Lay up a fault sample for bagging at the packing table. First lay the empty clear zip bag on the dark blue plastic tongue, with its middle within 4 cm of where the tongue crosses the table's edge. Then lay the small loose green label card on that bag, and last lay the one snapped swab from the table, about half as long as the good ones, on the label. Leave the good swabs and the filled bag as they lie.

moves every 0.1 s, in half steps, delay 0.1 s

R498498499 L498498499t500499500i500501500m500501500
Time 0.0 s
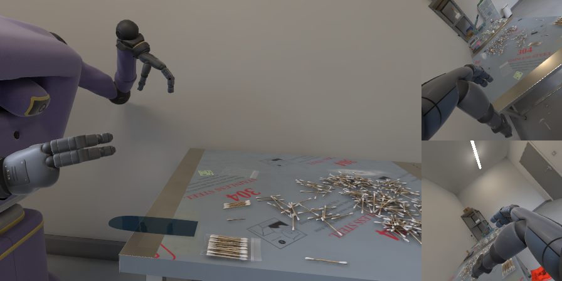C514 R456538364570499571568469433083t517489604i526592607m507592607e340572346 L458523505500600500401500510083t517511604i526408607m507408607e412533554

L506504496501496498500t500489501i500512500m500512500e498496504
L521516492500490496500e491490509
L536530488499482493500t500485501i500512500m500512500e490486513
L549540485497476492500t500487500i500511500m500511500e496486509
L561550482496472489500t500487500i500512500m500512500e510494498
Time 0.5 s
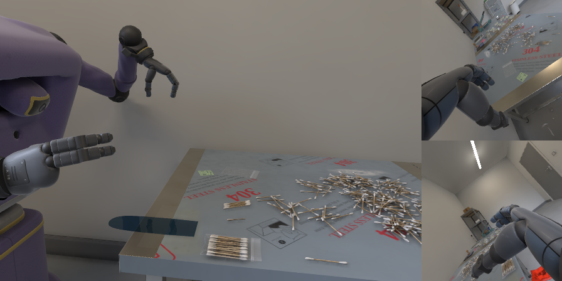C514 R455538364570500571568469433083t517489604i526592607m507592607e340572346 L466529503504600500400504498058t517495606i526422607m507422607e410530556

L569556479497468488500t500487500i500512500m500512500e526520477
L573558476498466486500t500495500i500511500m500511500
L573558474496466485500t500497500i500505500m500505500
L573558476496466485500t500498500i500504500m500504500
L573558476498466486500t500497500
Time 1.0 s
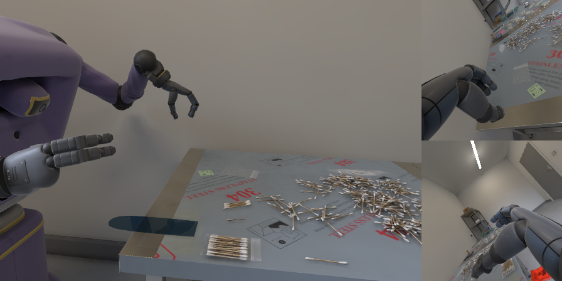C514 R456538364570500571568469433083t517489604i526592607m507592607e340572346 L486546497516599500407515467034t517485606i526436607m507436607e418540546

L568554476497468488500t500501500
L562550480499470488500t500494499i500506498m500504499
L556544484498472490500t500499500i500501500m500501500
L550538483498476490500t500493499i500504499m500502499
L540530485500482491500t500501500i500498500m500498500
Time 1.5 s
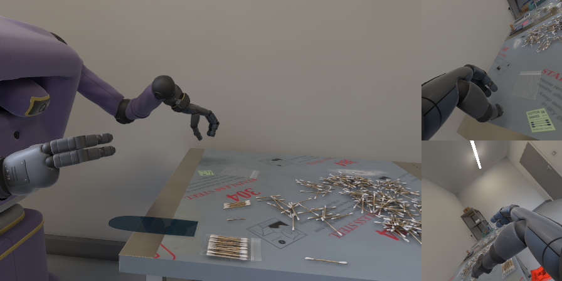C514 R456538364570500571568469433083t517489604i526592607m507592607e340572346 L503560492525597504421522443027t517481605i526439606m507439606e425549530

L531524490499486493500t500501500i500498500m500498500
L520516494498490495500
hold
hold
L497496501500500500500
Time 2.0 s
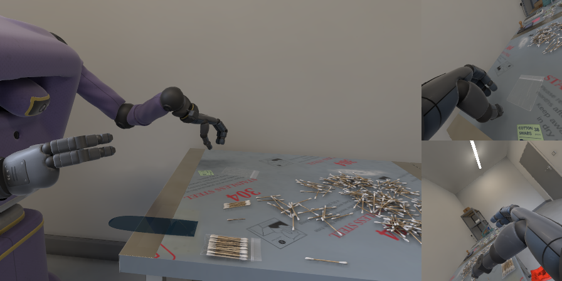C514 R455538364570500571568469433083t517489604i526592607m507592607e340572346 L508564491528596505426525437029t517482605i526438606m507438606e427551525

hold
hold
L497494501
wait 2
L500498500499500502500
L511506494496500509500
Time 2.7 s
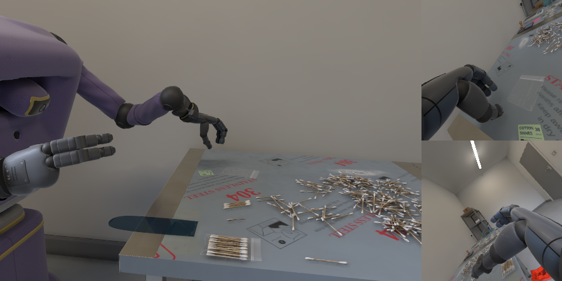C514 R456538364570500571568469433083t517489604i526592607m507592607e340572346 L508564491527596505426524437029t517482605i526438606m507438606e427551525

L523514489494500517500
L533522486494500523500
L540528485489500528500
L541532483488498530500
L537534486489498528500
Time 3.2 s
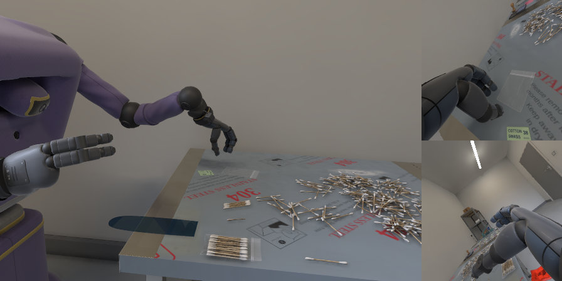C514 R456538364570500571568469433083t517489604i526592607m507592607e340572346 L516570487507600498424504436029t517482605i526438606m507438606e433549518

L527534488491500524500
L517532492493500521500
L508526497495500511500
L502518501498500504500
L498510499
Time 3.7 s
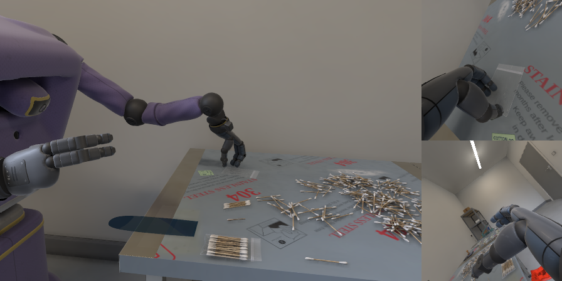C514 R456538364570500571568469433083t517489604i526592607m507592607e340572346 L521579485489599491425485435029t517482605i526438606m507438606e440545508

L498502499
hold
hold
hold
L497502501
L497506501
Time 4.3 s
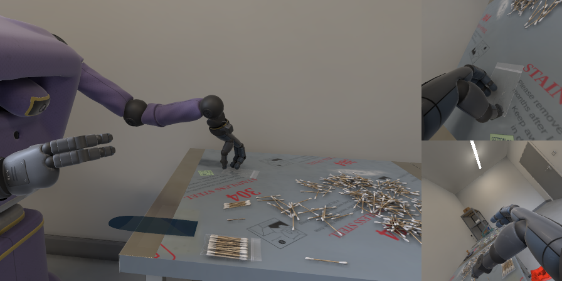C514 R455538364570500571568469433083t517489604i526592607m507592607e340572346 L521580485489599491425486436029t517482605i526438606m507438606e440545508

L498508499
L498508499
L499508502
L497496501
Li500499501m500499501
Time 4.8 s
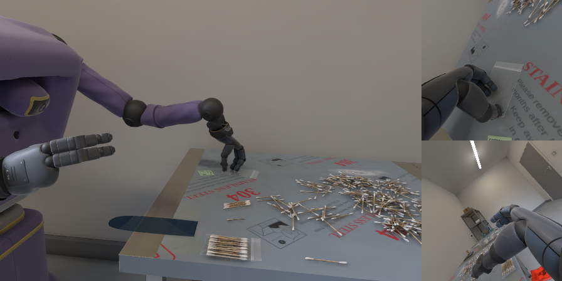C514 R455538364570500571568469433083t517489604i526592607m507592607e340572346 L521582485489599491425486435028t517482605i526438606m507438606e440546507

Lm500499501
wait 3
L497498497
L494498484
L490498469
L485500451
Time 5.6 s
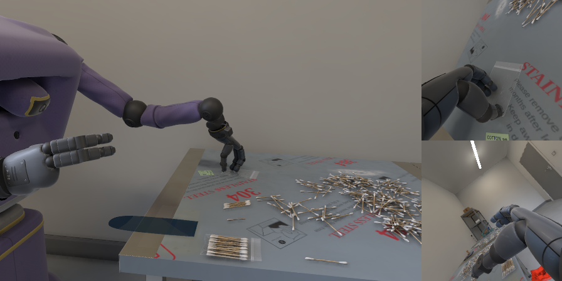C514 R455538364570500571568469433083t517489604i526592607m507592607e340572346 L520582481489599491425486435029t517482605i526438607m507438607e440546506

L481500441500502500500
L479500444500512500500
L480500453500522500500
L478500461500530500500i500499500m500499500
L477500468497534501500
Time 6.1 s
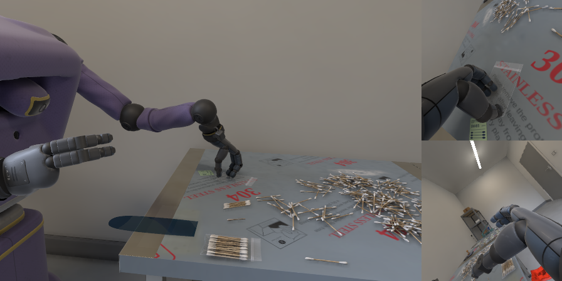C514 R456538364570500571568469433083t517489604i526592607m507592607e340572346 L516582468488599493416487447029t517482605i526438607m507438607e439548502

L475500473497534501500
L474500475500536500500
L471500478500536500500
L469500481499534502500
L465500484499534502500
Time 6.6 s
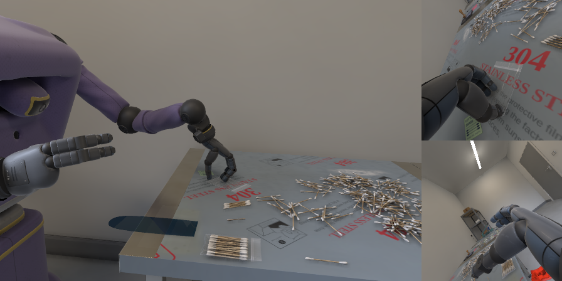C514 R455538364570500571568469433083t517489604i526592607m507592607e340572346 L509582461487599497404486476030t517482605i526437607m507437607e435551506

L464500488500536500500
L462500491500536500500i500501500
L460500495499536502500
L462500496499534502500
L462500496500534500500
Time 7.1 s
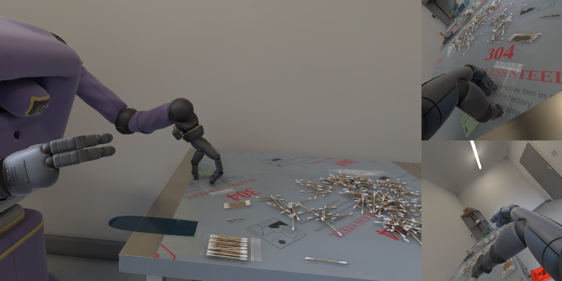C514 R455538364570500571568469433083t517489604i526592607m507592607e340572346 L501582459486599501401486505029t517482605i526437606m507437606e432553512

L462500496500536500500
L462500496499536502500
L461500498499534502500
L461500498500534500500
L462500496500536500500
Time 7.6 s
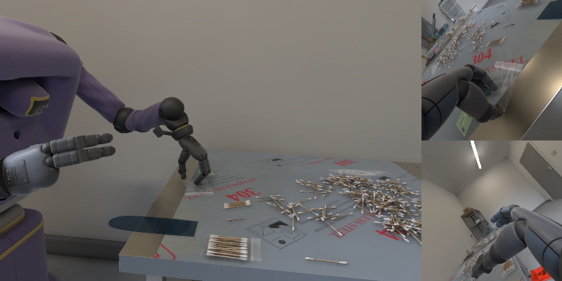C514 R455538364570500571568469433083t517489604i526592607m507592607e340572346 L491582458487599505408486536029t517482605i526438606m507438606e428554519

L465500495500534500500
L464500497499532502500
L464500497499526502500
L469500497500516500500
L475500497
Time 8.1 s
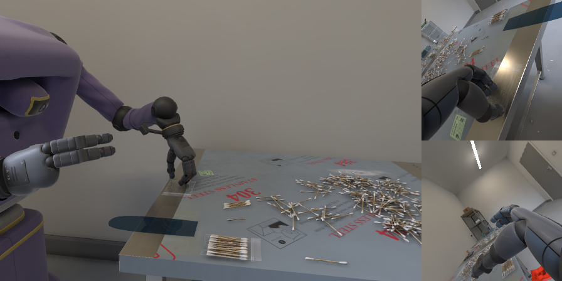C514 R455538364570500571568469433083t517489604i526592607m507592607e340572346 L482582456490599508422487561029t517482605i526438606m507438606e424554525

L483500499
hold
hold
Lt500499500i500501500m500501500
L493500501t500497500i500502500
L486498502t501488498i500508498m500504499
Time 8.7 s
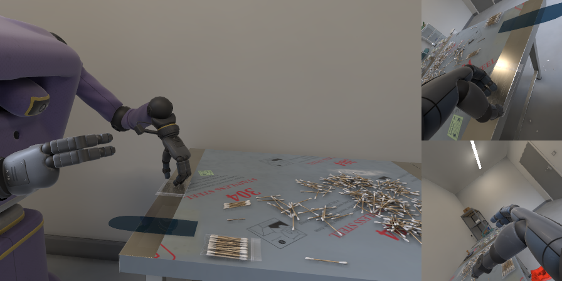C514 R456538364570500571568469433083t517489604i526592607m507592607e340572346 L479582456490599508422487561028t517482605i526438606m507438606e424554526

L488492503t500495499i500503499m500502499
L496486500t501486497i500510497m500505499
L496486494495494487500t499504501i500499501m500499501
L490492489489488475500
L484494488487488470500
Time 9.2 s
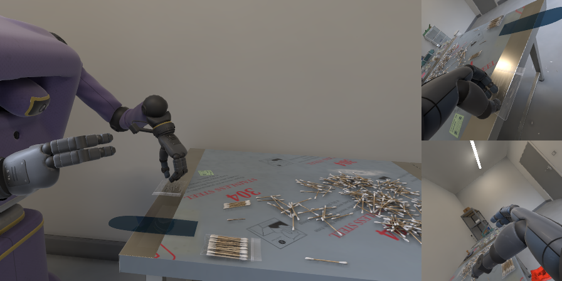C514 R456538364570500571568469433083t517489604i526592607m507592607e340572346 L477581455498600505419496558017t517475605i526442606m507442606e420556527

L484494486486488467500t500504501
L485496484486486469500
L485496484486486469500
L485494484486488467500
L487496485488488468500
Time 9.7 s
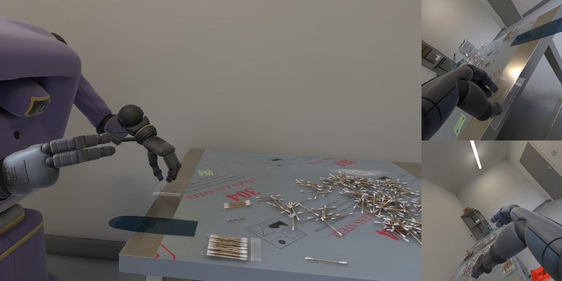C514 R455538364570500571568469433083t517489604i526592607m507592607e340572346 L474580451528596494416527547023t517479606i526441606m507441606e407563528

L487496485487488470500
L487496485486488469500
L487496485486486467500e440528477
L487498485488486468500
L487498485488486468500
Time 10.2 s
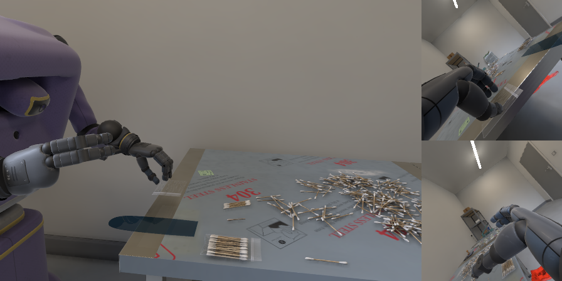C514 R455538364570500571568469433083t517489604i526592607m507592607e340572346 L472579446555583488423555532023t517479606i526441606m507441606e390571523

L486498487486486467500
L485500489486486467500
L484502491488486468500e435514455
L481506493488486468500e452508465
L482508496488486468500e466504473
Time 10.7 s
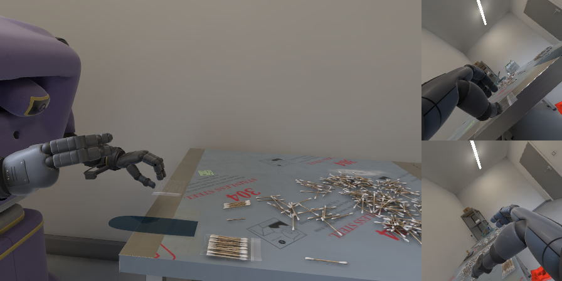C514 R455538364570500571568469433083t517489604i526592607m507592607e340572346 L468580443578562487440579515023t517479606i526441606m507441606e372575511

L483512499488488468500
L487514499487488470500
L498518499492494479500
L512520499
L519514498499500497500
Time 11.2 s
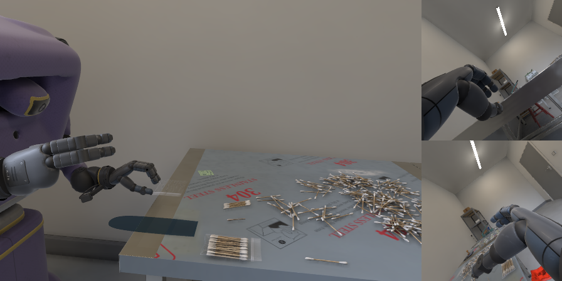C514 R456538364570500571568469433083t517489604i526592607m507592607e340572346 L467585443590543489457590505023t517479606i526441606m507441606e373576509

L519502498
L512496499
hold
hold
L499498502t500494500i500505500m500505500
hold
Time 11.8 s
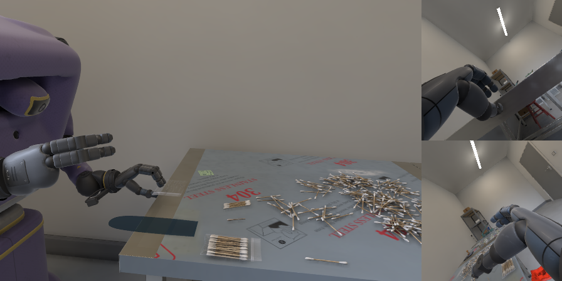C514 R455538364570500571568469433083t517489604i526592607m507592607e340572346 L470585442590543489457590505021t517478606i526442607m507442607e375576508

Li500505500m500505500
Lt500495500i500505500m500505500
Lt500496500i500505500m500505500
Lt500496500i500505500m500505500
Lt500495500i500505500m500505500
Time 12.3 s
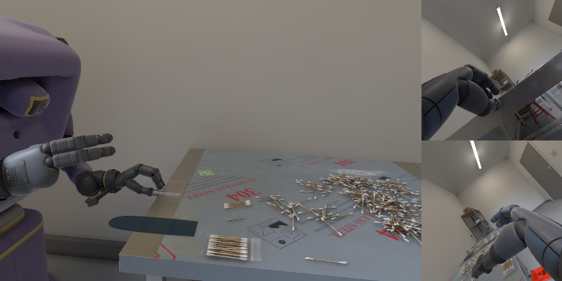C514 R455538364570500571568469433083t517489604i526592607m507592607e340572346 L470586442590543489457590505006t517471606i526449607m507449607e375576508

Lt500495500i500505500m500505500
Lt500495500i500505500m500505500
Lt500495500i500505500m500505500
Lt500494500i500505500m500505500
L498496499i500506499m500506499
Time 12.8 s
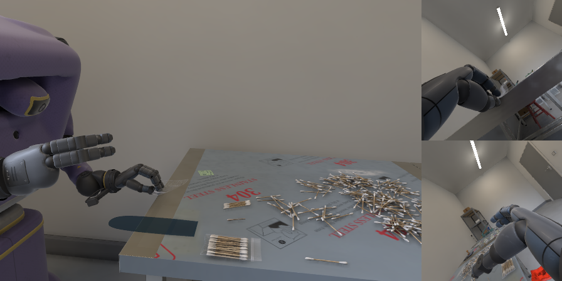C514 R455538364570500571568469433083t517489604i526592607m507592607e340572346 L470585442590543489457590505000t517467607i526455608m507455608e375576508

Lt500495498i500504498m500503498
L500494500t500494498i500504498m500504498
L499492502t500492498i500506498m500505498
L499490502
L500490500
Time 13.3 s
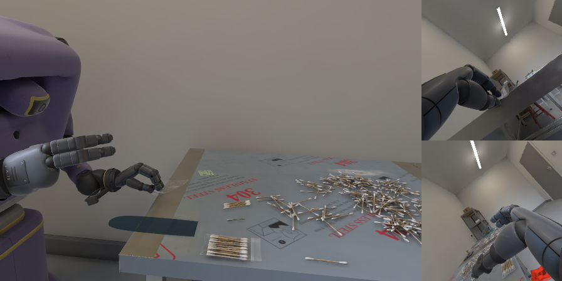C514 R456538364570500571568469433083t517489604i526592607m507592607e340572346 L470585442590543489457590505000t516467607i526456608m507456608e375576508

L500490500m500505498
L500492500
L500494500t501491498
L500494500
hold
